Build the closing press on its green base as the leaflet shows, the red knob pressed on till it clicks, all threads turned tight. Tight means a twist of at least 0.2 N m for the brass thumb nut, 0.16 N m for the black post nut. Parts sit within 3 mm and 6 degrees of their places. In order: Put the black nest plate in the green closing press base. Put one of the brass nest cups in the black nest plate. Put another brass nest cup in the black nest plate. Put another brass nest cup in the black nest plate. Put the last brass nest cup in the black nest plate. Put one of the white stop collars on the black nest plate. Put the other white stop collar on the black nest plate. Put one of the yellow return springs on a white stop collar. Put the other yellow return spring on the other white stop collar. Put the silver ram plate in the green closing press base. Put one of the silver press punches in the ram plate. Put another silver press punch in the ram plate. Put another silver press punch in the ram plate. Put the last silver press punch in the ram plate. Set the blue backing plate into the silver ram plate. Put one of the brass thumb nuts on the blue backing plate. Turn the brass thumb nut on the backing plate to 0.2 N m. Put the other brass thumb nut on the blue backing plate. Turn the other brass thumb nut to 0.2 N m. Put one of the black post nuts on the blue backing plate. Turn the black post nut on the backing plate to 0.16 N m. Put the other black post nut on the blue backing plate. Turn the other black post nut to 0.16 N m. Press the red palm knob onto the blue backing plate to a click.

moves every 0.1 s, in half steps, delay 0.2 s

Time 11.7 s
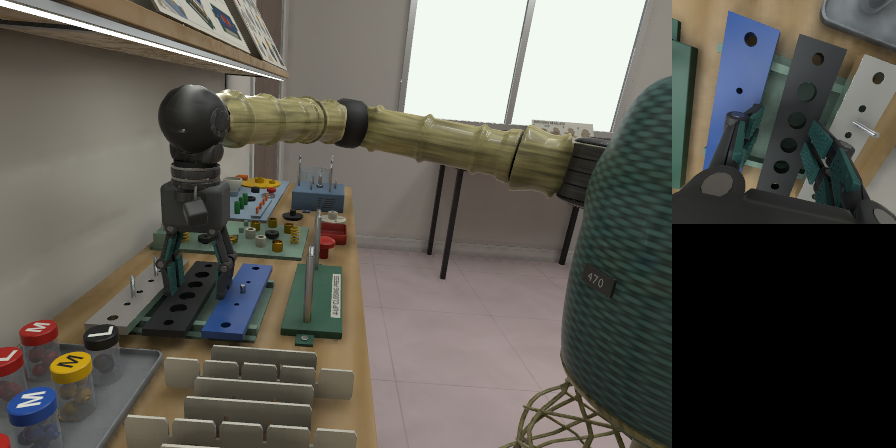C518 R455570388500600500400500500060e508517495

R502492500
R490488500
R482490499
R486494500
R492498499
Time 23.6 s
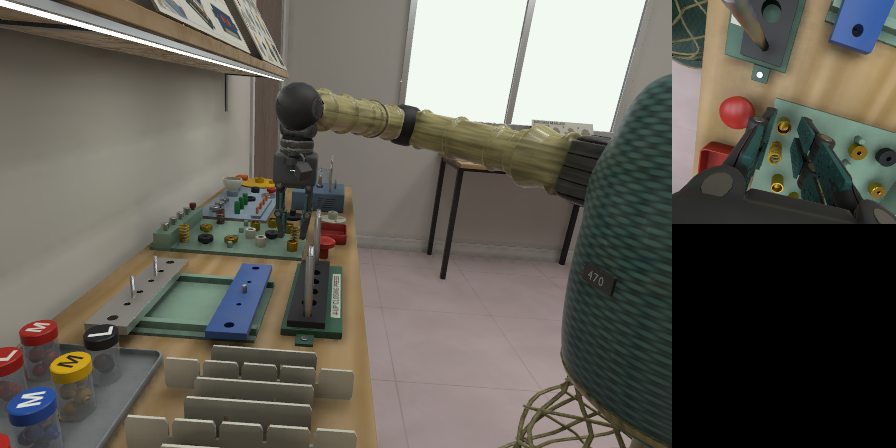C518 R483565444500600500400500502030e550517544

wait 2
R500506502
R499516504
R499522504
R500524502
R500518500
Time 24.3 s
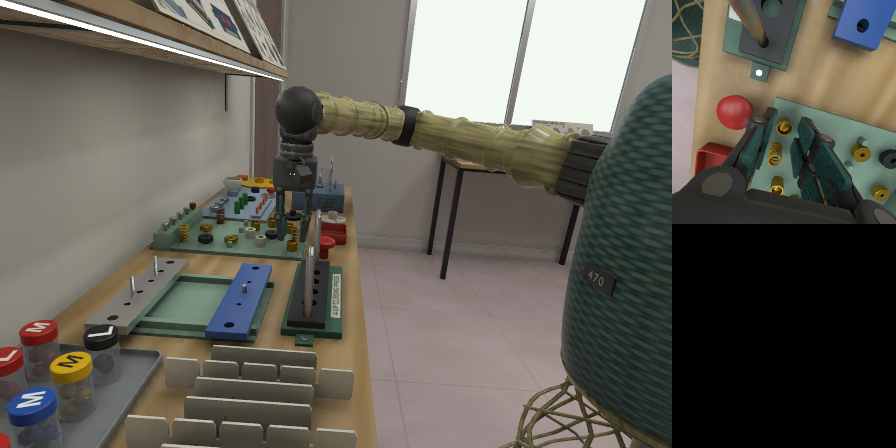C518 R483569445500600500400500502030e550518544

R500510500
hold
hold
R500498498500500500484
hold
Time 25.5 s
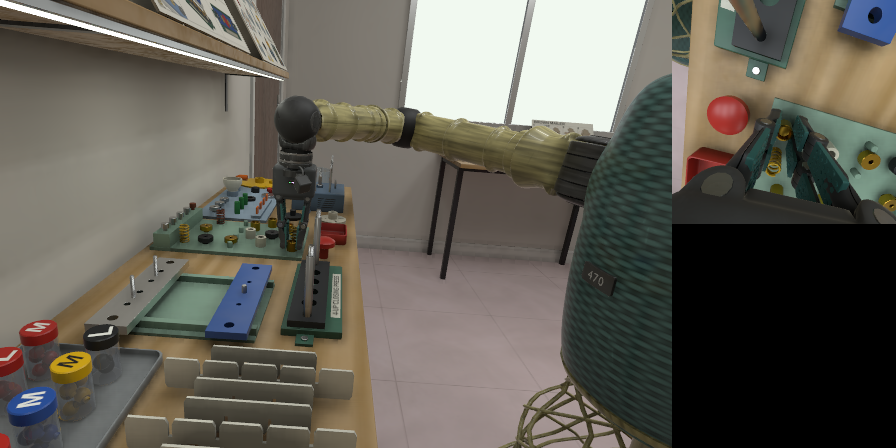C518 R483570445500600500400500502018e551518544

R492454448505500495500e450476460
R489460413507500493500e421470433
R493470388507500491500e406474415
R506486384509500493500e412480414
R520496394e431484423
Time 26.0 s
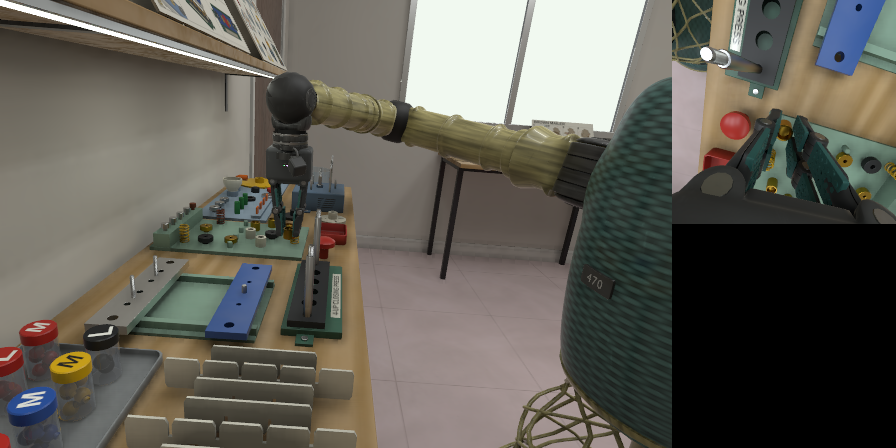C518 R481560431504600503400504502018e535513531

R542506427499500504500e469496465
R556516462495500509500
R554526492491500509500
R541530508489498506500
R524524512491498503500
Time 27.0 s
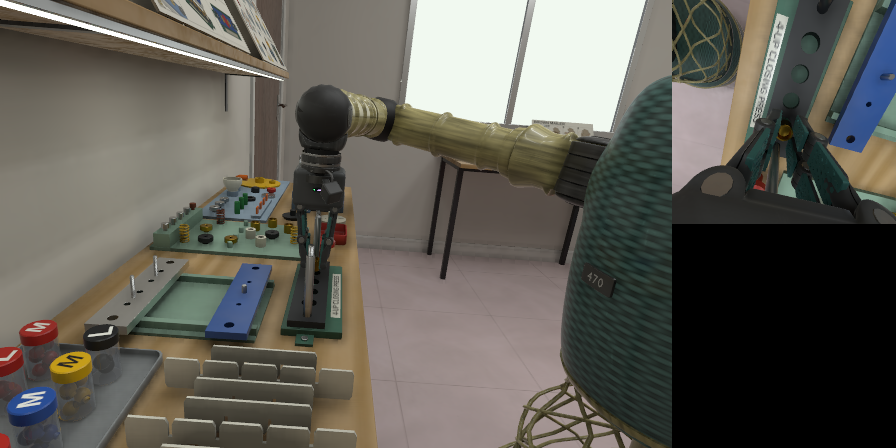C518 R496566413500600501400500501018e531514527

hold
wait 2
R500502500
R500506498e498512500
R500510498
R500512498
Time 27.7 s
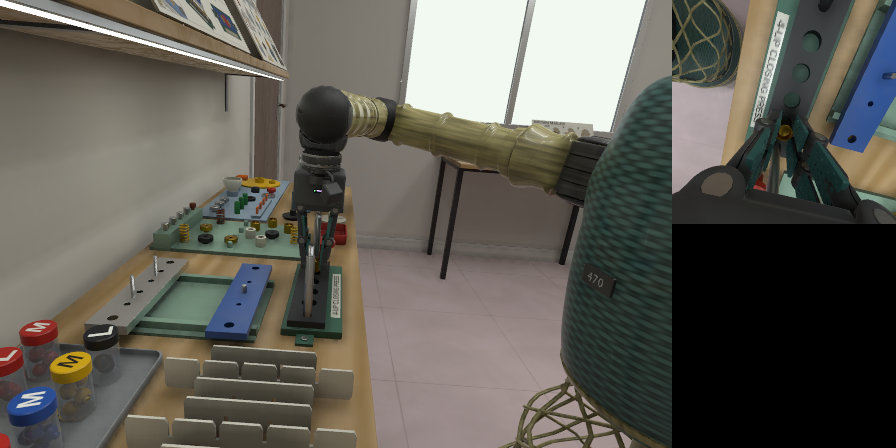C518 R496567413500600500400500501018e531515527

R502510498
R502510498
R500508500
hold
hold
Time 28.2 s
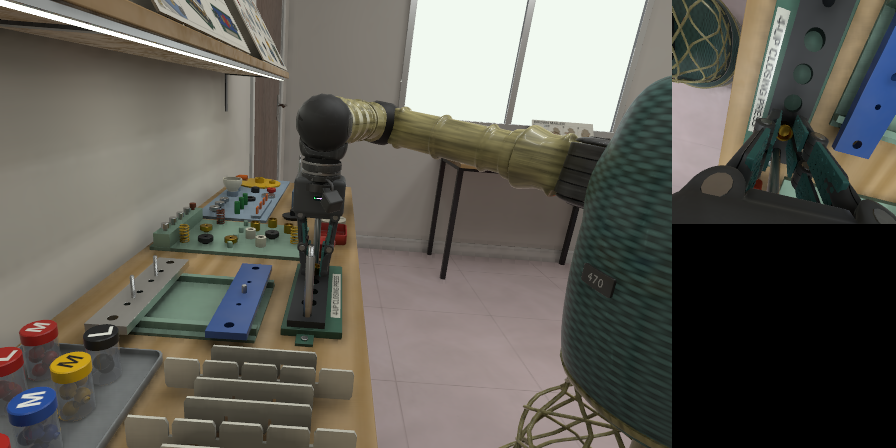C518 R496570413500600501400500501018e531516527

R500500500500500500510
R500500500500500500509
hold
R500500498
hold
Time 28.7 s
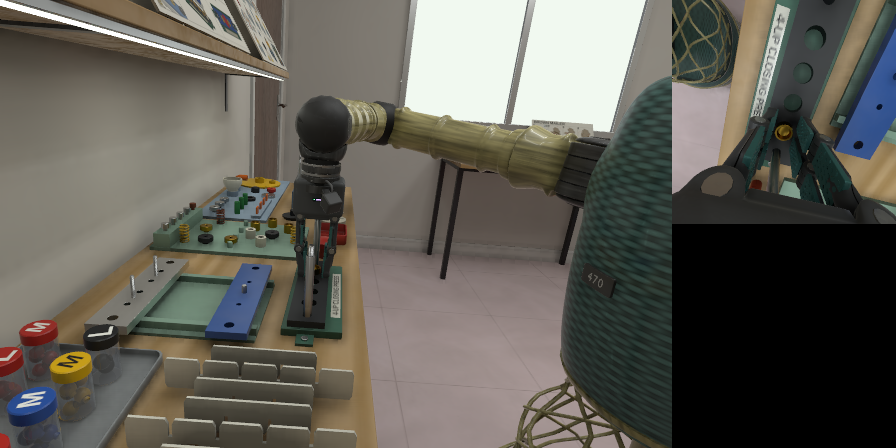C518 R496570413500600500400500501027e531516527

R500490498
R500476500
R500458498502502500500
R500444500504502501503e496472489
R501446522504502501500e511478506
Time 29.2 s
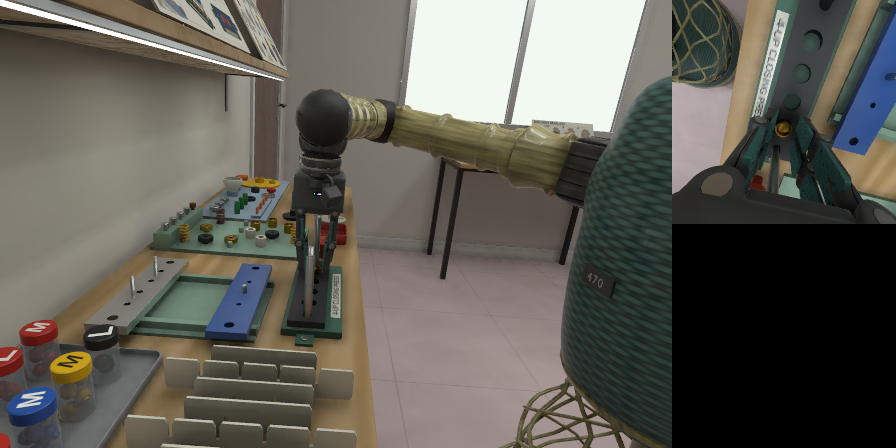C518 R496563412500600501400500502027e531513527

R502460553502504500500e536488532
R499472585500506500500e562504560
R496482607496506501500e584512574
R486492615496508501500e590520574
R474498615498508500500e580520561
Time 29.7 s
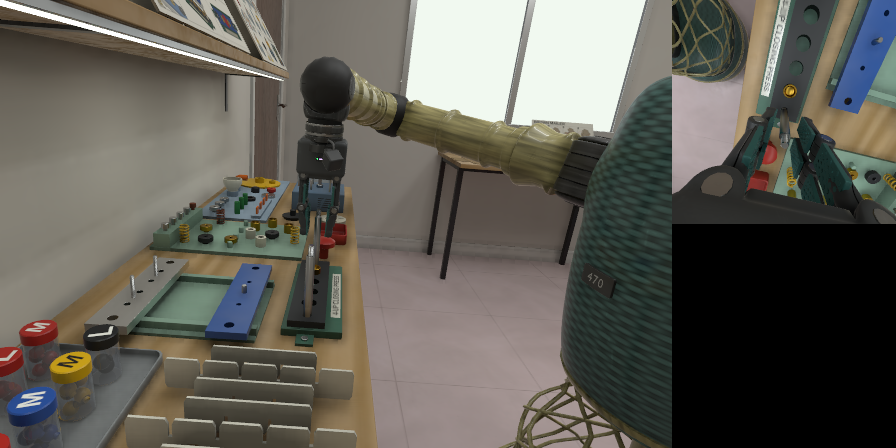C518 R495555430499600501400499506030e544512539

R461508611500508498500e566520547
R451512608500510498500e553516535
R450518602500510500500e546512527
R453524594502510500500e537516522
R463532571502508500500
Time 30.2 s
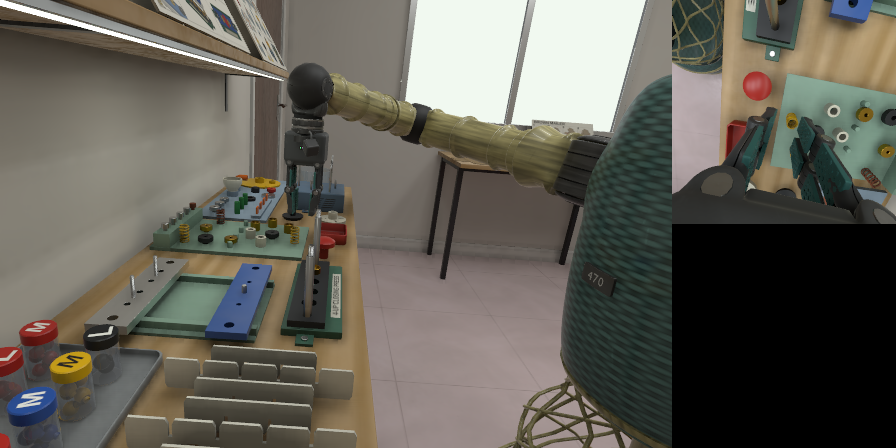C518 R484557461500600499401500515030e562517551

R473536544502506500500
R487530520
R495516507
hold
R500502498
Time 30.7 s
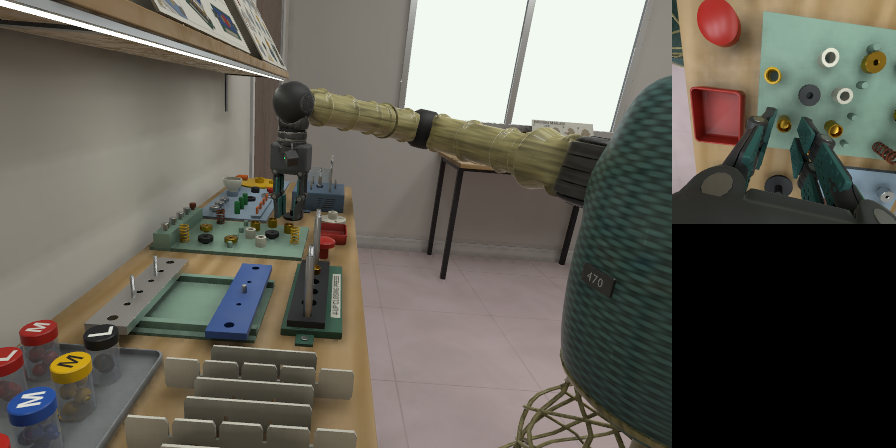C518 R478565473500600500402500519030e566520554

hold
hold
hold
R500506498
R500516500
R500522500
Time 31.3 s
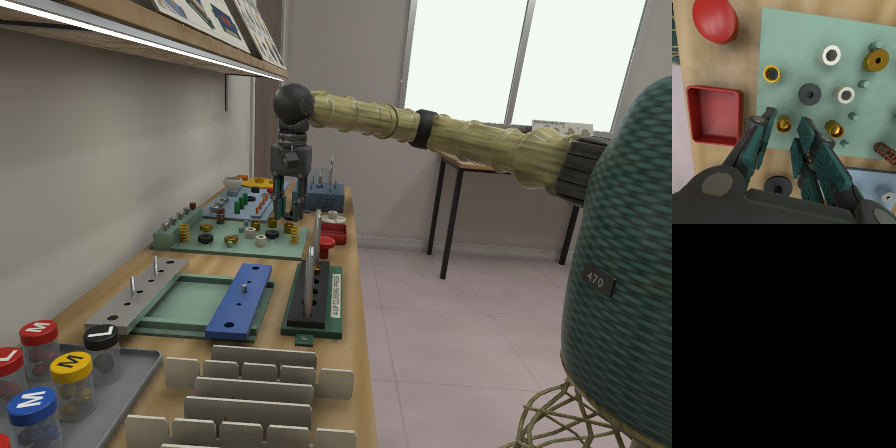C518 R478567472500600500402500519030e566520554

R502524500
R502518500
R500510500
hold
hold
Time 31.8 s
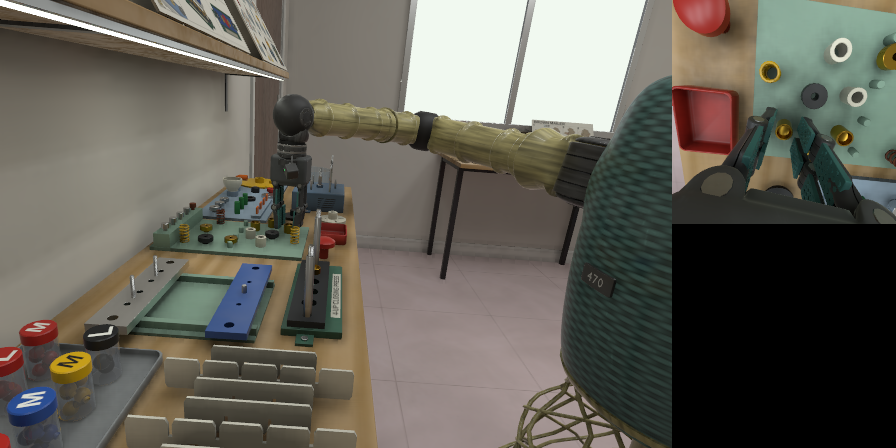C518 R478571473500600500402500519030e566521554

R500498498500500500483
hold
hold
hold
hold
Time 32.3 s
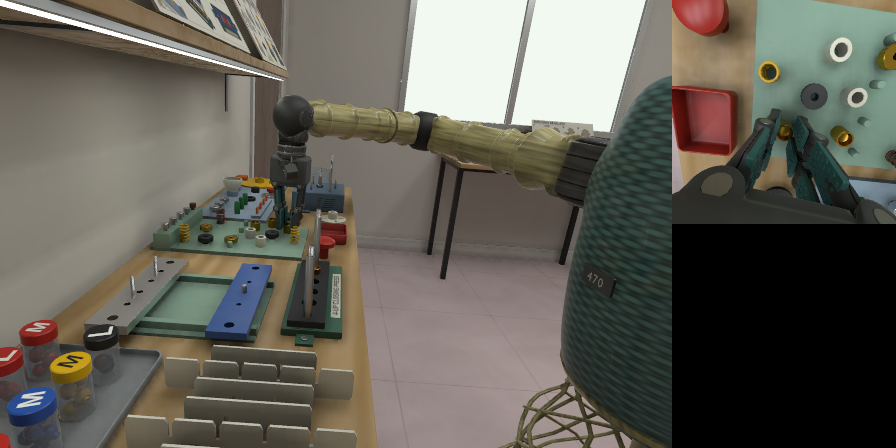C518 R478571473500600500402500519018e566521554

hold
R500486498
R501470494
R499454478e481490489
R497444455500496500500e463486478
R496446422500494498500e441480465
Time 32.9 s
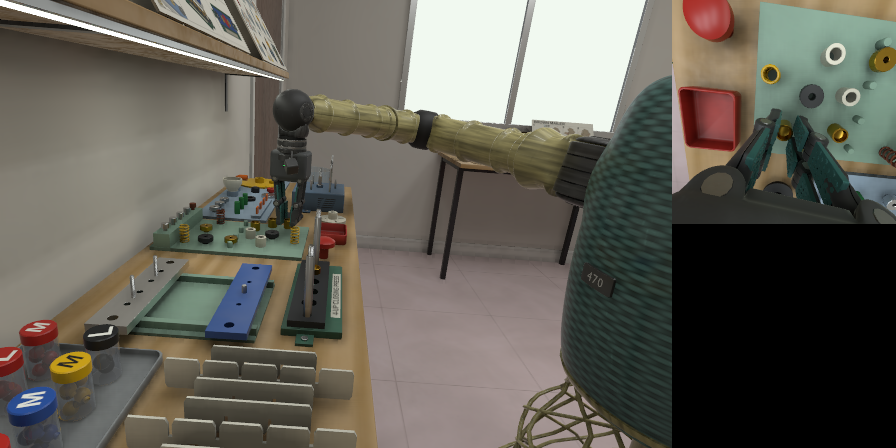C518 R478566471500600500402500519018e565519553

R496458394502494498500e426474454
R501476379502492498500e417480445
R505490375500492498500e418482439
R507498376501492496500e417484433
R511502376503492494500e418490429
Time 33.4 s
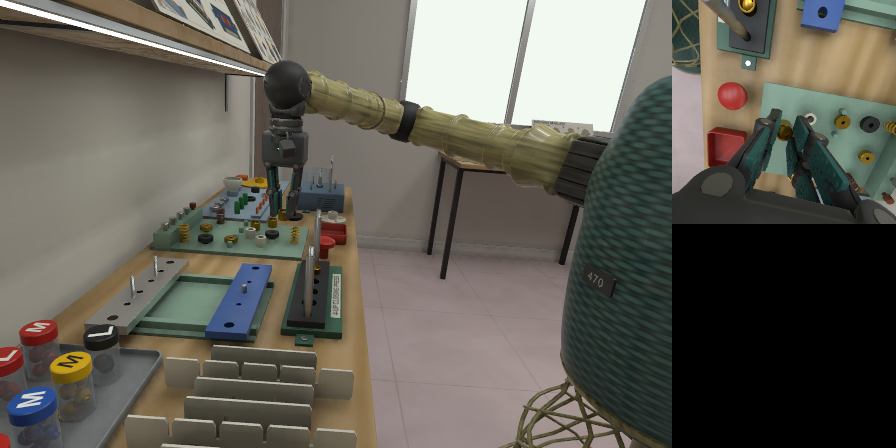C518 R478556443501600501401501512018e545514540

R519506377503492496500e424486426
R530510385500492498500e437490434
R549516404498492502500e457502453
R564524425495494505500
R560532453493496505500
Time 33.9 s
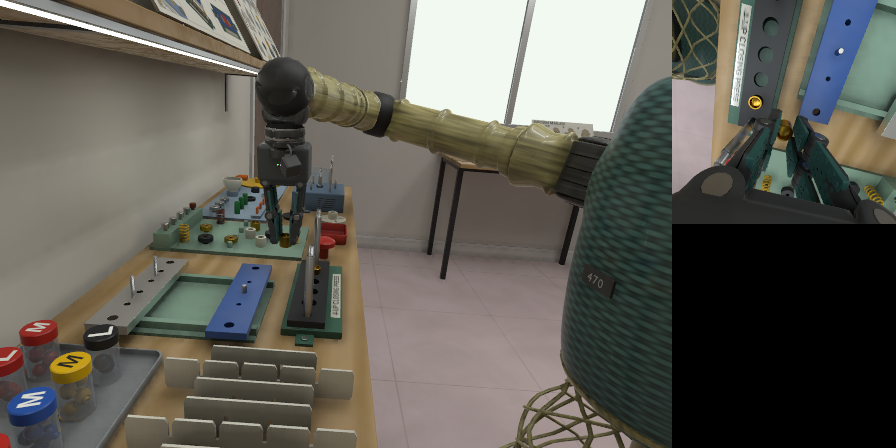C518 R485559411503600504400503505018e526511521

R542534476493496503500
R524528491496498501500
R510516498
hold
hold
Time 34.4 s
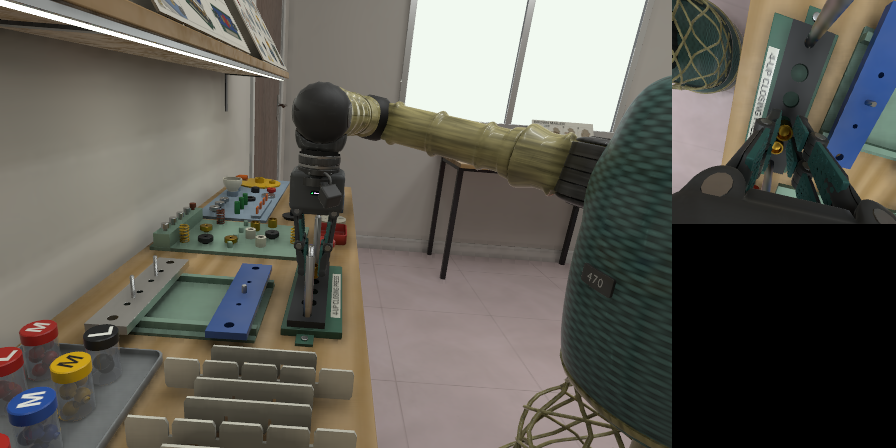C518 R495566404500600500400500502018e525513520

R500500500
Re500508502
hold
hold
hold
R500502498
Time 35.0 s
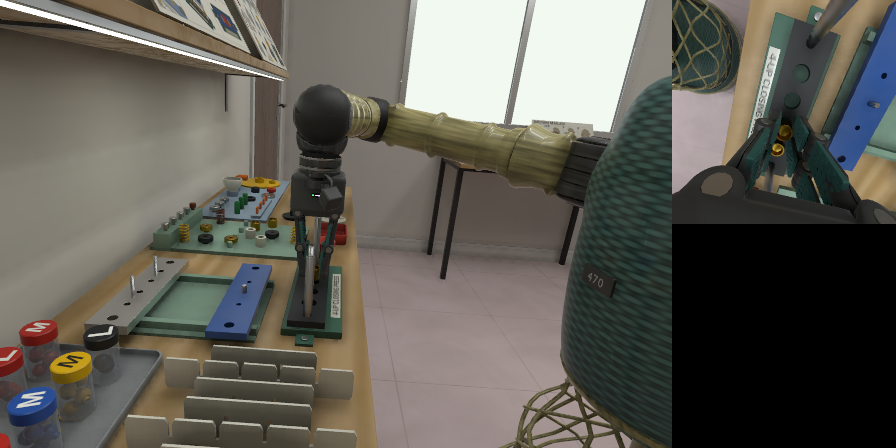C518 R495566404500600500400500502018e525514520

R500506498
R500510498
R500510498
R500510500
R500512500
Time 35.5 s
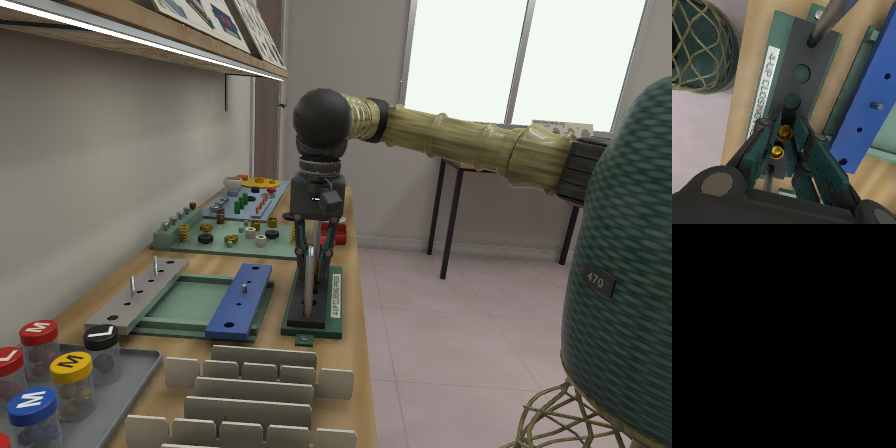C518 R495569403500600500400500502018e525515520

R500510500
hold
hold
R500500500500500502510
R500500500500500502509
hold
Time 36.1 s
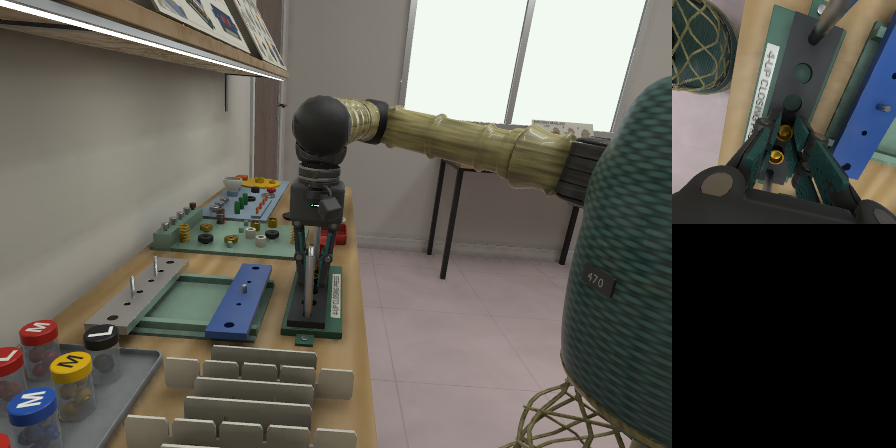C518 R495570404500600500400500502019e525515520

hold
R500496498
R500486498
R494474501500500498500e500494500
R478462511503502496500e499490496
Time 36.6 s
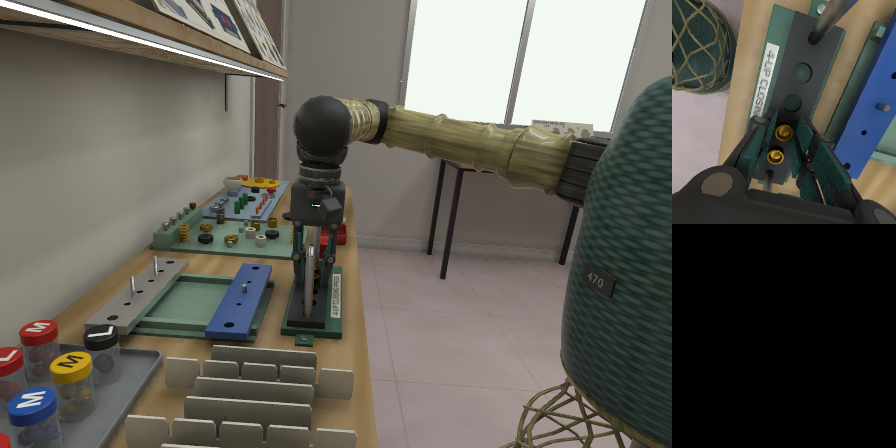C518 R495570404499600500400499502027e525515520

R458460524505506495503e500484498
R437468543505510495500e506486503
R429478564505512495500e517496521
R442488588502514498500e536504542
R457494607499514504500e556504559
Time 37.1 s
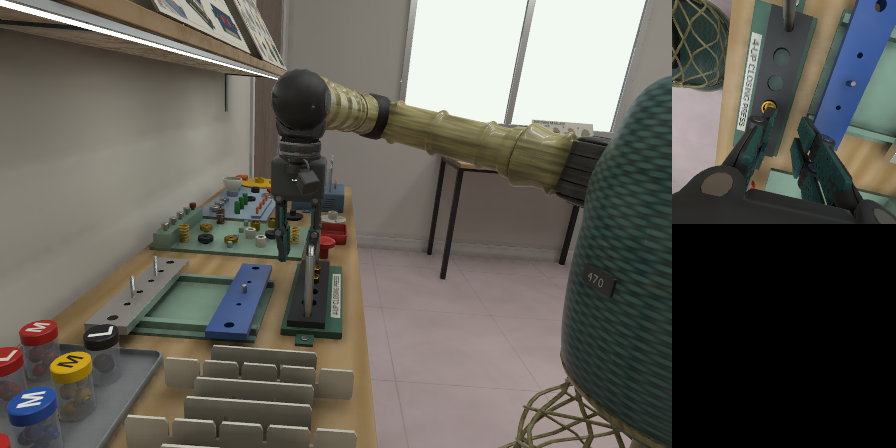C518 R482560413504600503400504509030e527512522

R472496615499514506500e568508569
R480498616499514506500e574510570
R484500617499514506500e575510564
R484500617499514506500e572516558
R484500615499514506500e573514554
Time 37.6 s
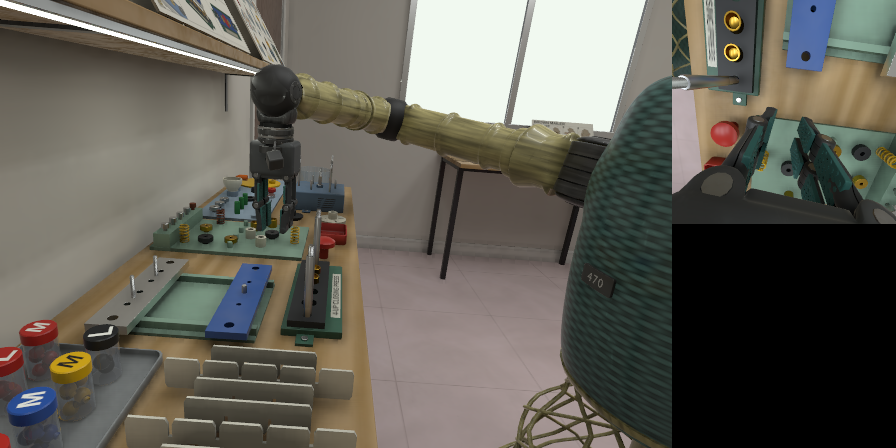C518 R474560441501600501402501521030e545514540

R487504613499512504500e570510547
R485508607502512502500e559510537
R483512595502512500500e544514527
R486520567500508498500
R489522543501504496500
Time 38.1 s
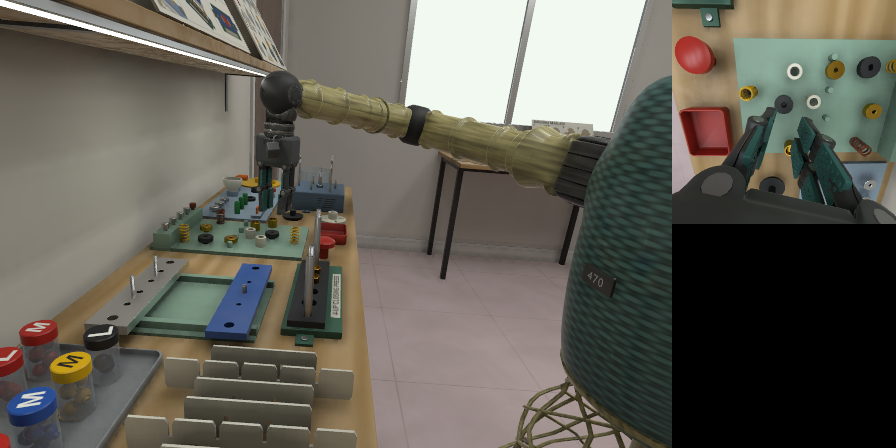C518 R469561475498600500406498534030e562518551

R495516517
R499510504
R500502500
hold
hold
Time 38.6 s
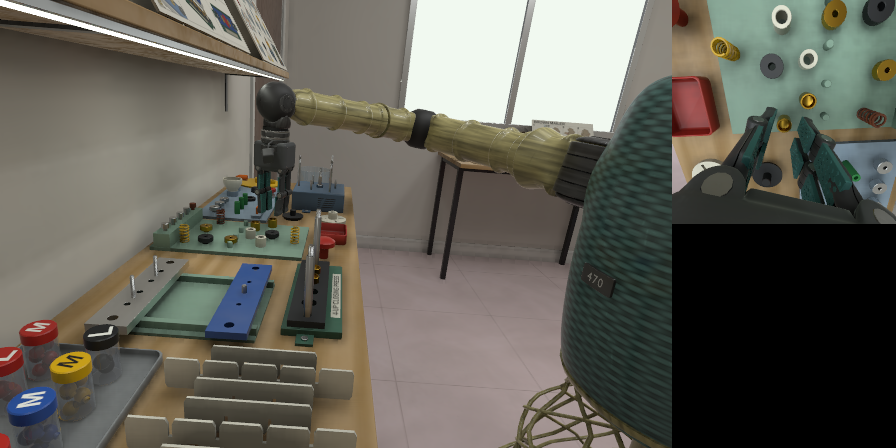C518 R468565481500600500406500535030e564519553

hold
hold
R500508498500502500500
R500518498
R500524498
R502524498
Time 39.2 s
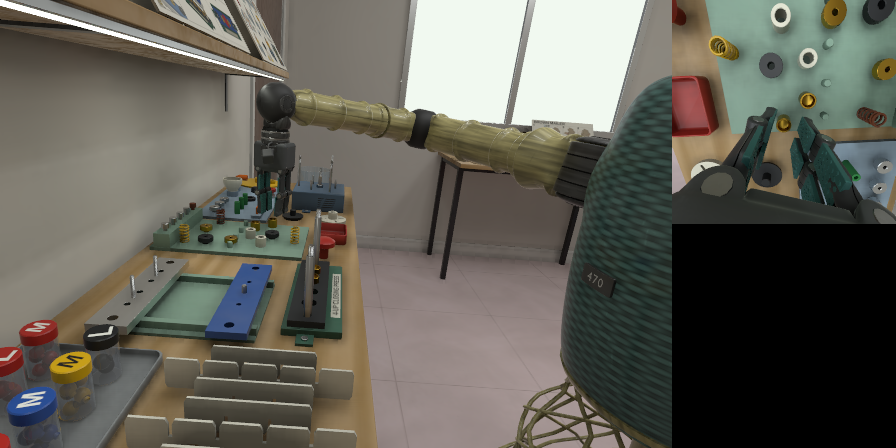C518 R468567481500600500407500536030e564520553

R502518498
R500510500
hold
hold
R500498498500500500483
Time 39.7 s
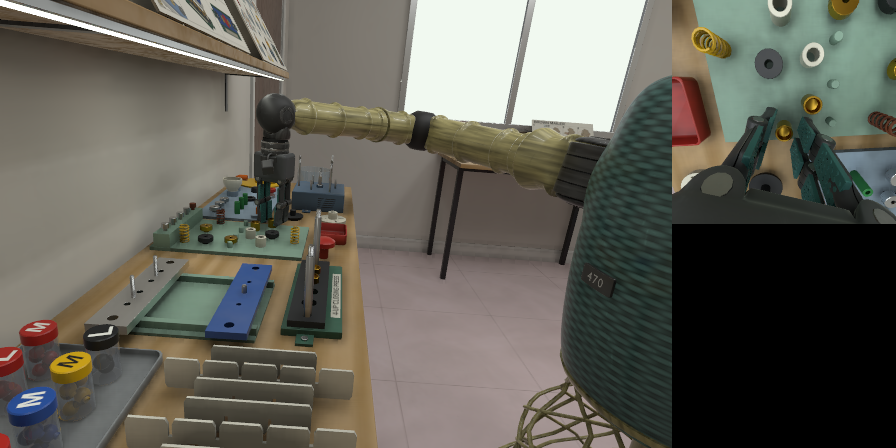C518 R468572481500600500407500536030e564521553

hold
hold
hold
hold
hold
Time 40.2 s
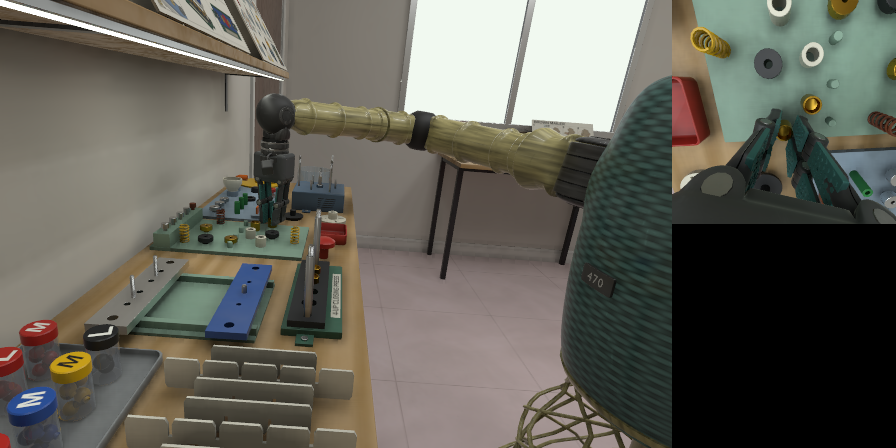C518 R468571481500600500407500536018e564521553

R502486498
R503472496
R505460479500498500500
R507458453500494500500e479492489
R514464421502490500500e463490478
R518476394502488500500e450488470
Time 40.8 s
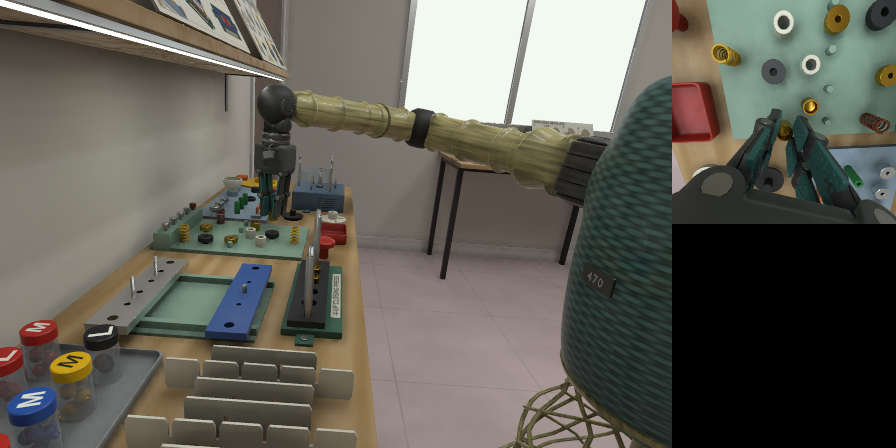C518 R469563474499600500406499533018e562519551

R521484380500488498500e437488460
R521490376500486498500e432486453
R521492378500486498500e433482449
R521492376499486496500e430484443
R523494376499486494500e427488436
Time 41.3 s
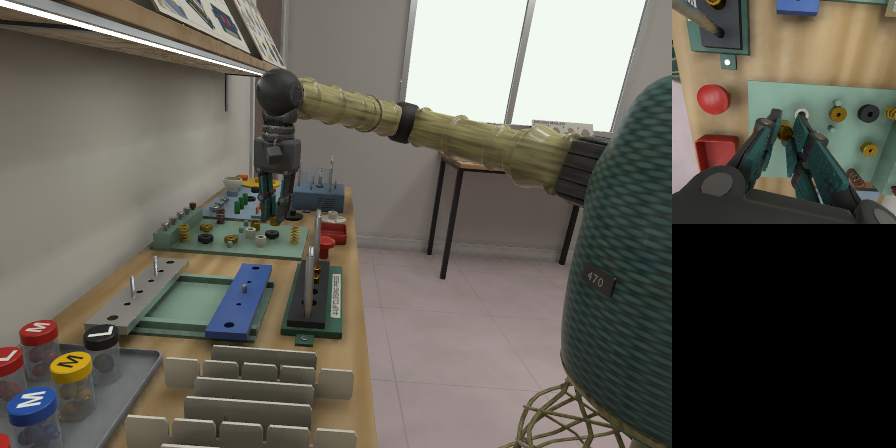C518 R474560444500600501403500522018e545514540

R527496379501486496500e428486430
R537498380500486498500e434490431
R546502384498488500500e443492437
R555510395498488502500e454494446
R558518410495488503500e463502454
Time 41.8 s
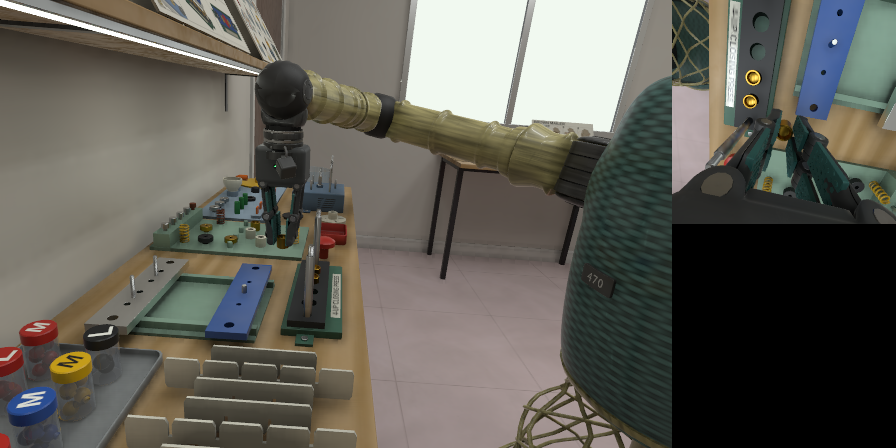C518 R485560408503600502400502508018e526511521

R549526435495490503500e474512470
R535532459497494504500
R519526481
R507514493
hold
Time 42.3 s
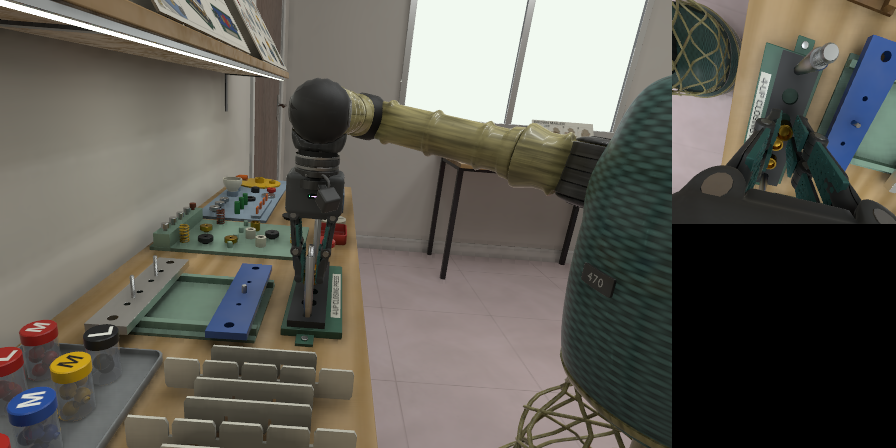C518 R495566395500600501400500502018e519512512

hold
hold
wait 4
R500502498
R500506498
R500510498
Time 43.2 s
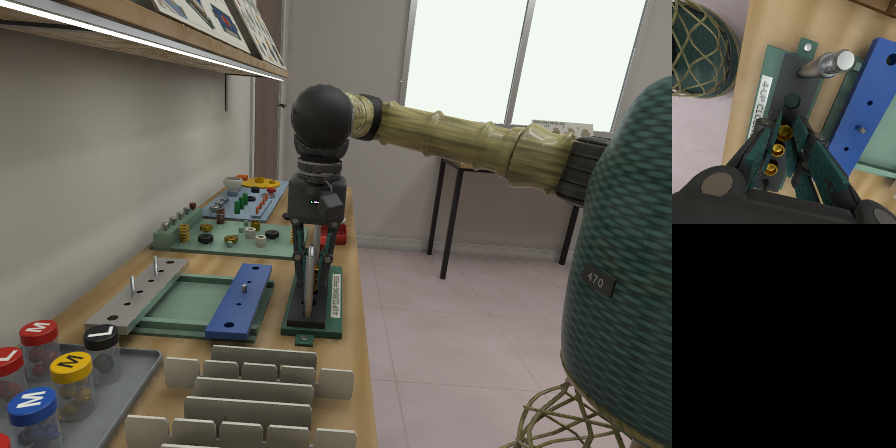C518 R495567395500600500400500502018e519513512

R500512498
R500510498
R500510500
R500508500
hold
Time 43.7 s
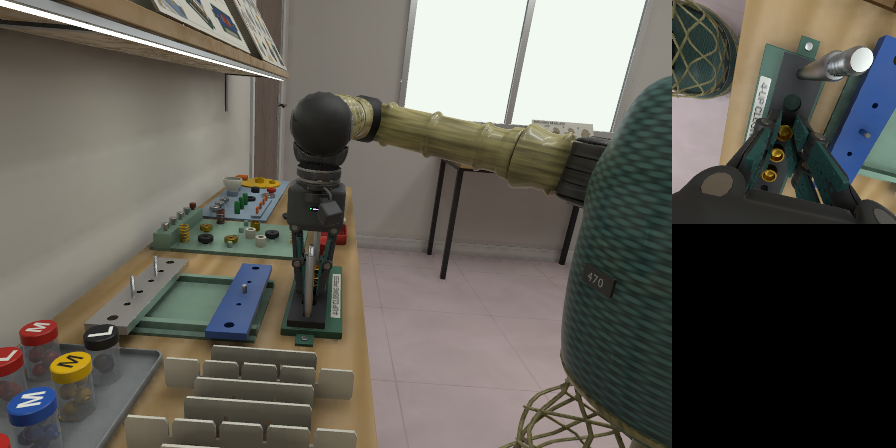C518 R495570395500600500400500502018e519514512

hold
R500502498500500500510
R500502498500500500509
hold
hold
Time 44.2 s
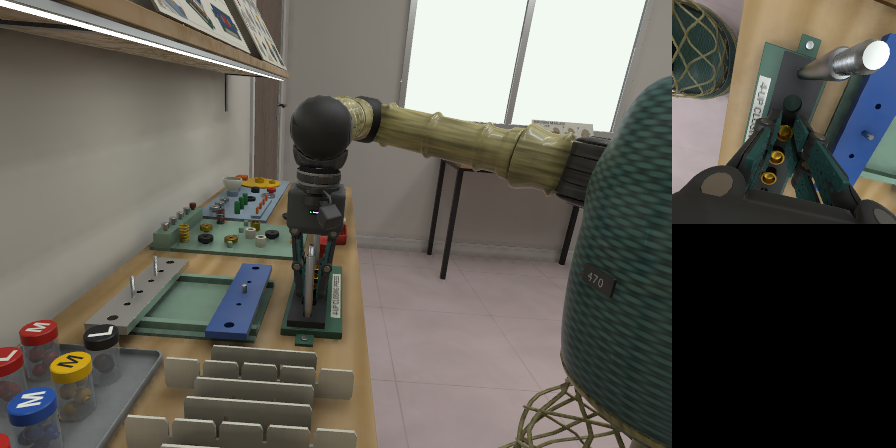C518 R495570394500600500400500502027e519514512

R500494500e501504504
R500482500e501502504
R495470507
R480460523500500498500
R463462543501500496503
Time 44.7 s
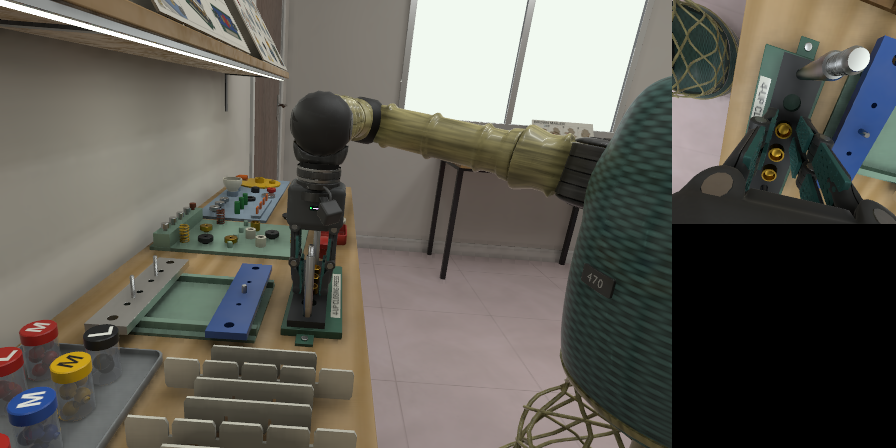C518 R494566396500600500400500502027e519513513

R445474566503498496500e525498532
R436488585e534508544
R438496598e544508553
R449500606e552508559
R459502609499500504500e559514564
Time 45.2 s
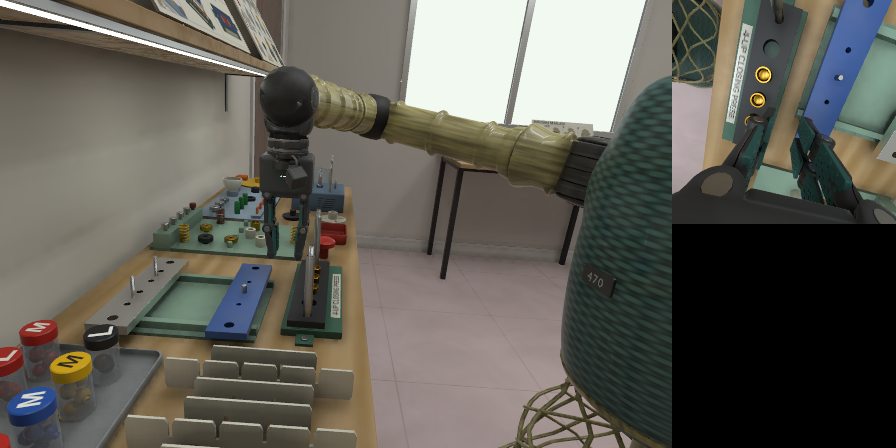C518 R480561415502600501400502501030e528513523

R464502614499500508500e563516562
R468504614501500508500e566514561
R468504613501502508500e564512554
R468504613500502510500e565512551
R467504610501500508500e556510541
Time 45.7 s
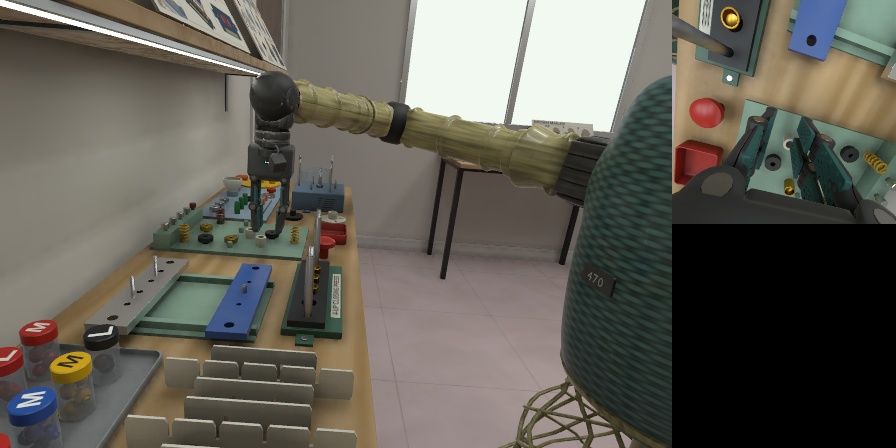C518 R469562449496600500400496502030e545517540

R464504602e542506529
R465508582502500498500e524504516
R471508554501500492500e500504500
R481508529502500490500
R490510511501500494500
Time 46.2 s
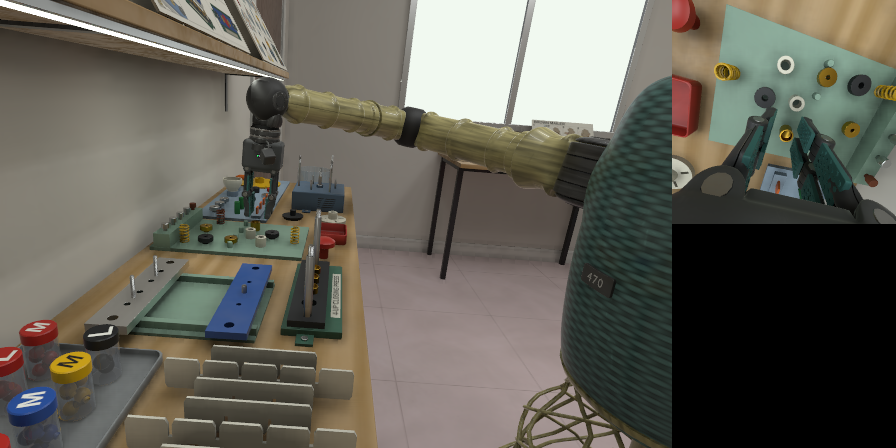C518 R460564472498600499400498502030e555519547

hold
R500502498502500498500
R500500498
R500500498500500500500
hold
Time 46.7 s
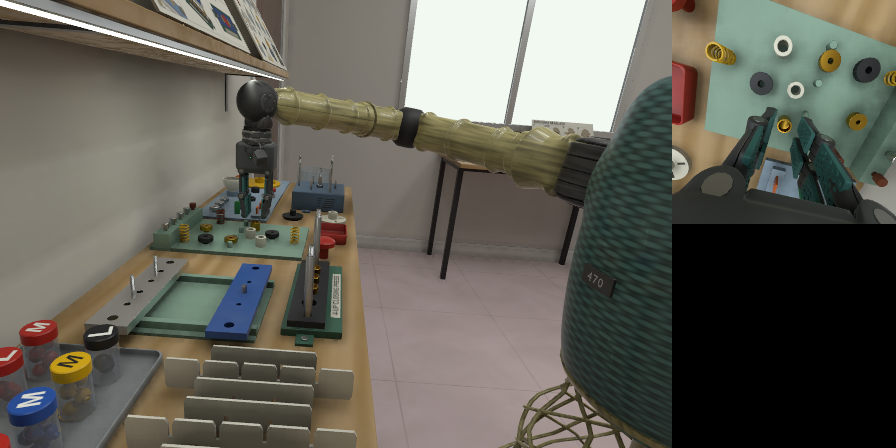C518 R459565473500600500400500502030e553519546

hold
hold
R500506500
R500514500
R498520500
R498522500
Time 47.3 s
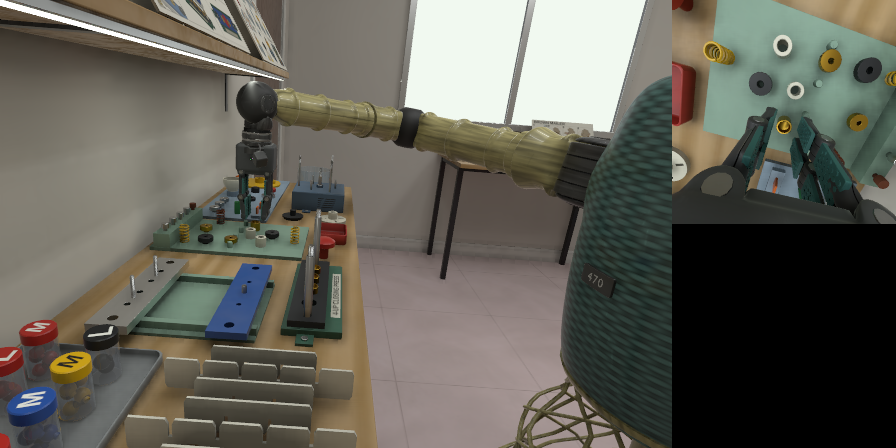C518 R459567473500600500400500502030e553519546

R500516500
R502508500
hold
hold
R500498498500500500484
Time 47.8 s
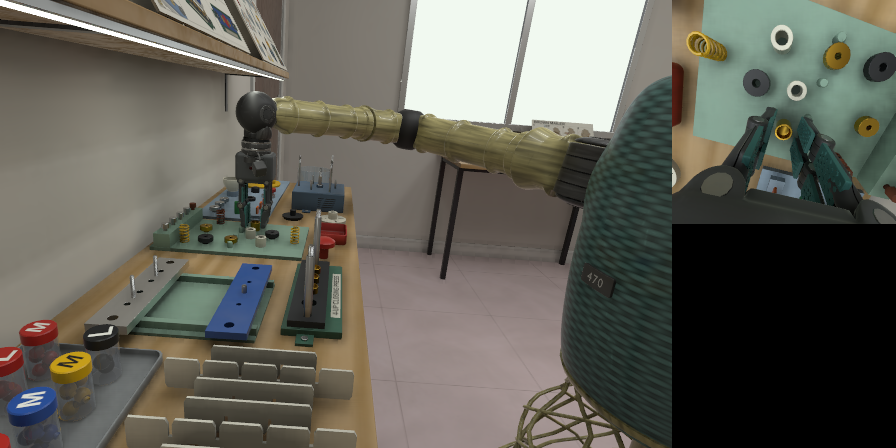C518 R459571473500600500400500502030e554520547

hold
hold
hold
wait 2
R500486498
R503472494500500502500
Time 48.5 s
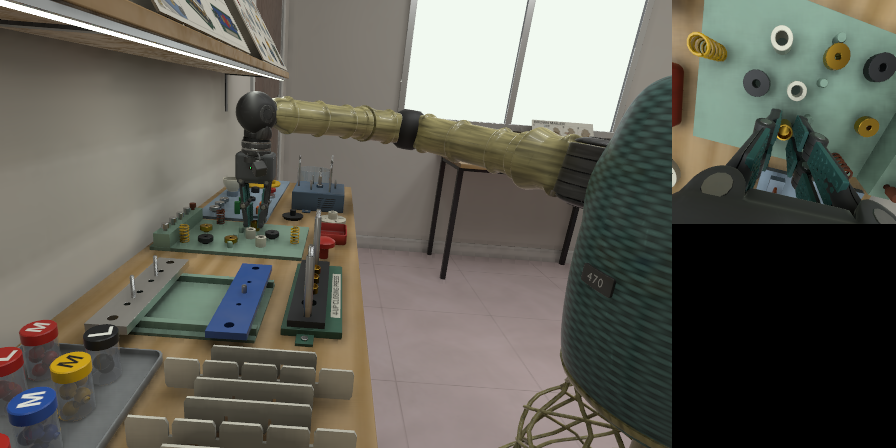C518 R459571473500600500400500502018e554520547

R517462480501500508500
R530460462502500512500e513494508
R541464429501500508500e493496495
R544472398e469488479
R541482381501500494500e447486463
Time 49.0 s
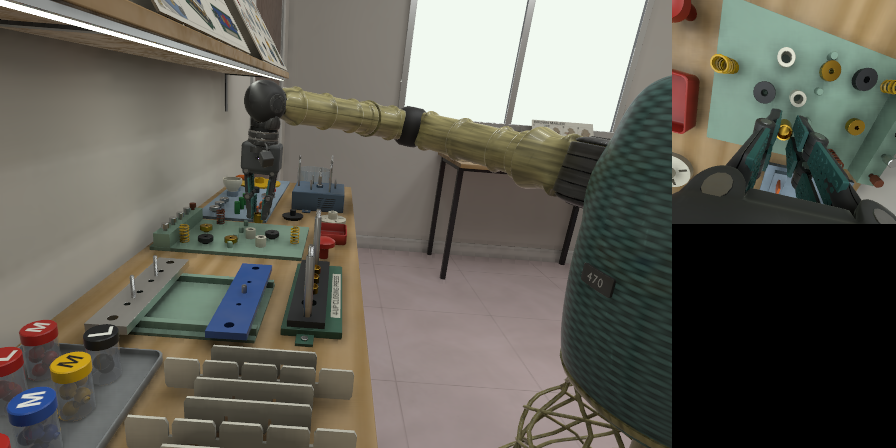C518 R464563467493600500400493502018e554518547

R537486376499500492500e435486451
R535492376499500492500e432486445
R535494376499500492500e431482439
R537496376499498494500e431482433
R539496377499500496500e434486431
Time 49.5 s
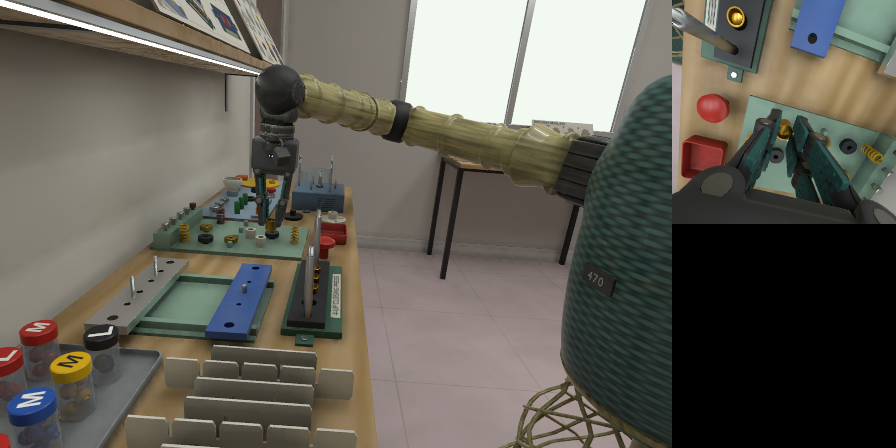C518 R476559431499600501400499502018e537513533

R545498379498500498500e438490432
R551500382e442488430
R554510389498500500500e446496431
R550518396e450500432
R538528421498500502500e462506446
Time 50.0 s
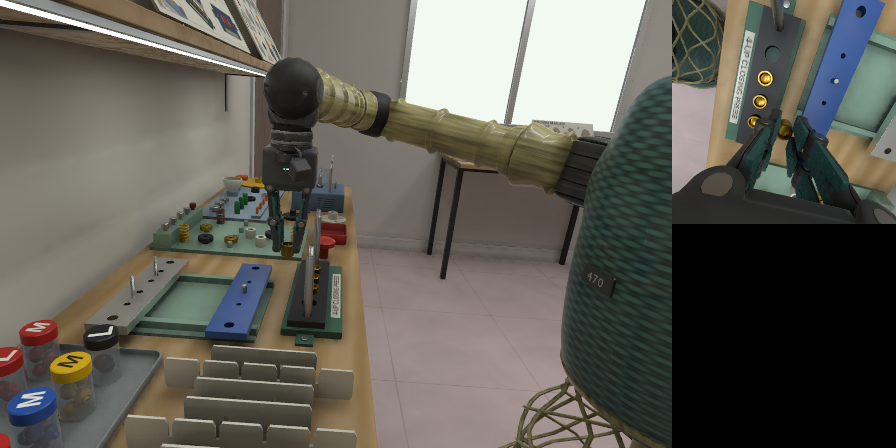C518 R487558402500600501400500502018e521510514

R524534447
R512526474
R503516490
hold
hold
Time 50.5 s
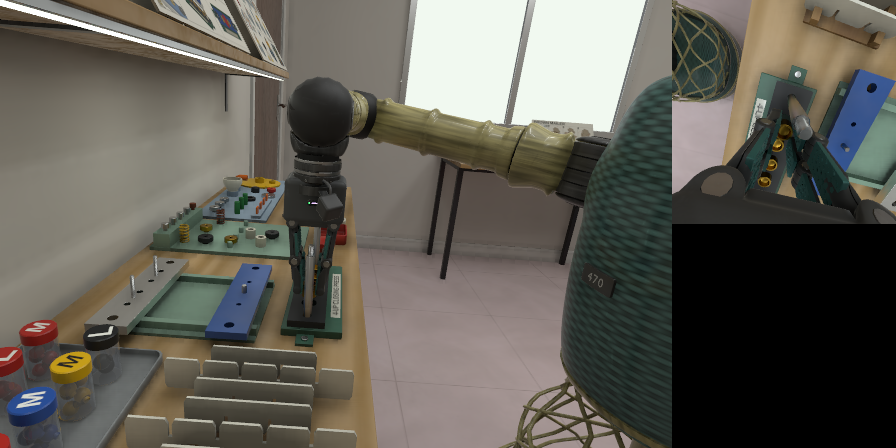C518 R495566386500600500400500502018e514512504

hold
R500500498
hold
hold
hold
R500502500
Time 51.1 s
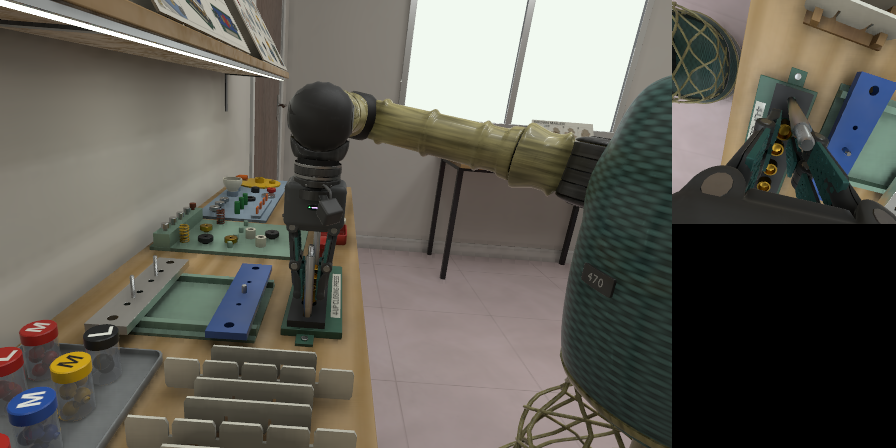C518 R495566386500600500400500502018e514512504

R502506500
R502510498
R502510498
R500510498
R500510498
R500508500e498512498
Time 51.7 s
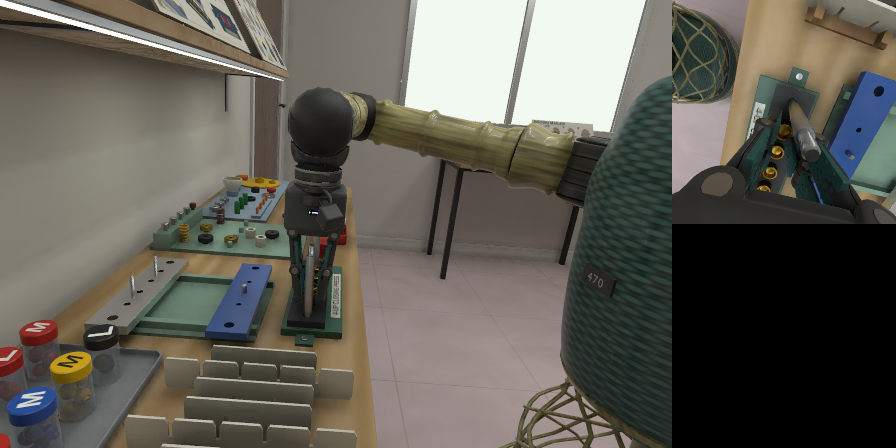C518 R495569386500600500400500502018e514513504

R500504500
hold
hold
R500502498500500500510
R500502498500500500509
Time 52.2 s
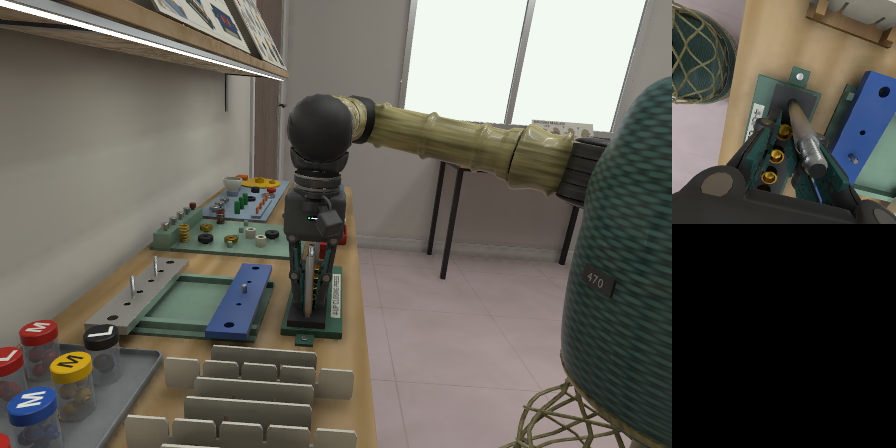C518 R495570386500600500400500502018e514514504

hold
R502498500
R502494500
R500482502
R494470511
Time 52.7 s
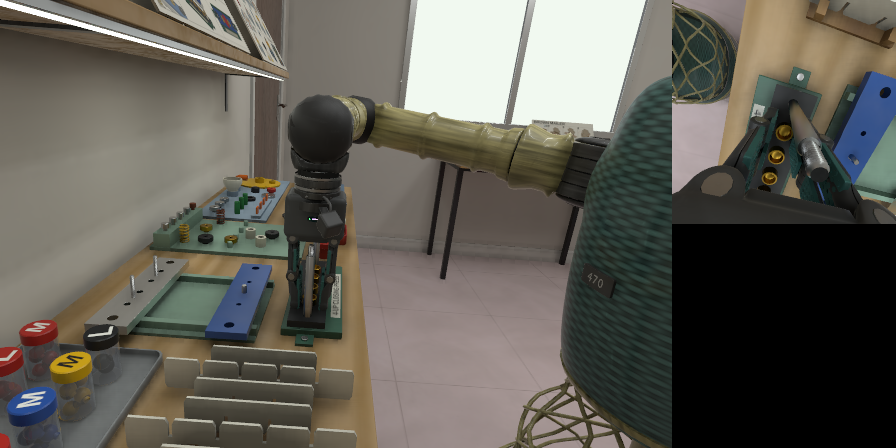C518 R495569386500600500400500502027e514514504

R485460532e518488527
R471462558500500500503e530492543
R452474586500500498500e542498559
R444486603502500498500e548504566
R443494611e552508567
